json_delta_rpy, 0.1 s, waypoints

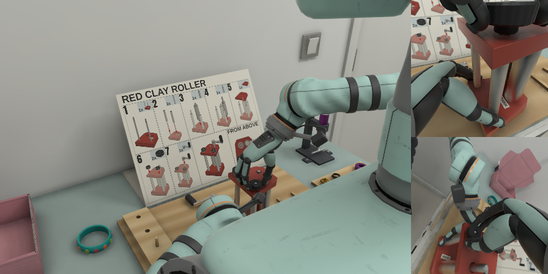R 399 -174 160, 0 -1 -100, 26 96 -1, 23, tips 13 20 105, 18 55 106, 4 56 105. L 435 -175 36, -1 -68 -74, -100 0 2, 76, tips 15 6 104, 20 -81 107, 5 -84 107. Base. Camera -91 240 614, 76 -45 -48, -51 -86 0

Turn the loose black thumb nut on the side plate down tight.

{"right": {"position": {"x": -1.0, "y": 0.7, "z": -0.1}, "rotation": {"roll": -0.1, "pitch": 0.1, "yaw": -26.1}, "grip": 0.26, "thumb": {"thumb_x": 0.2, "thumb_y": -0.5, "thumb_z": -0.2}, "index": {"index_x": -0.2, "index_y": -0.6, "index_z": -0.2}, "middle": {"middle_x": 0.1, "middle_y": -3.6, "middle_z": 0.0}}, "left": {"position": {"x": 0.4, "y": 0.0, "z": -3.4}, "rotation": {"roll": 0.7, "pitch": -1.0, "yaw": 0.2}, "grip": 0.75, "thumb": {"thumb_x": -6.2, "thumb_y": -47.1, "thumb_z": -4.0}, "index": {"index_x": -1.4, "index_y": 18.1, "index_z": 2.0}, "middle": {"middle_x": -0.9, "middle_y": 17.7, "middle_z": -0.9}}, "base": {"forward": -0.1, "left": 0.3, "turn_left": 0.0}}
